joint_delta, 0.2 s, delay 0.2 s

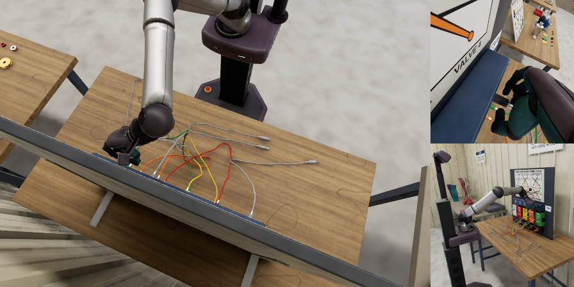R joints 22 57 57 59 95 -86 -57, 733 -77 296, 31 1 -95, 2 -100 -1, 14, tips 16 26 106, 18 67 108, 7 44 67, -10 43 59, -22 40 54. Torso joints 700. Base. Camera 837 254 998, -34 -14 -93, -39 92 0

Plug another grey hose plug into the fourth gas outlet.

R507471507514519467518499t501501500i499500500m499500507r500498505l501499505 B500500500
